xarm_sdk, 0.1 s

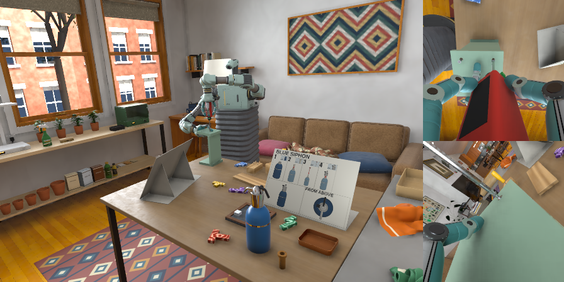R 500 -4 234, 17 98 -12, 13 -14 -98, 8, tips 0 -22 146, 1 5 144, -8 4 142. L 539 14 387, 1 2 -100, 94 35 2, 38, tips 0 24 144, 21 -20 145, -28 -6 145. Base. Camera 2244 937 705, -85 -46 -26, -46 89 -7
right.set_servo_cartesian([500.3, -3.5, 234.3, -96.7, -8.8, -8.8])
right.set_gripper_position(50)
right.move_thumb(0.0, -22.1, 145.9)
right.move_index(1.0, 5.3, 144.0)
right.move_middle(-7.9, 4.4, 142.1)
left.set_servo_cartesian([539.1, 13.6, 386.6, 179.0, -0.7, 110.5])
left.set_gripper_position(229)
left.move_thumb(0.0, 24.0, 144.4)
left.move_index(20.5, -19.6, 144.6)
left.move_middle(-28.4, -6.2, 144.7)
base.move(0.0, 0.0, 0.0)

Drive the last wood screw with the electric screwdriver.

right.set_servo_cartesian([499.9, -3.2, 226.5, -98.0, -8.5, -8.4])
right.set_gripper_position(266)
right.move_thumb(-2.0, 16.8, 121.9)
right.move_index(-35.9, -20.5, 85.1)
right.move_middle(28.2, -16.2, 101.0)
left.set_servo_cartesian([540.9, 13.4, 364.9, 179.2, -1.2, 109.6])
left.set_gripper_position(142)
left.move_thumb(0.0, -12.9, 118.6)
left.move_index(-21.4, 12.3, 103.7)
left.move_middle(21.6, 12.6, 102.8)
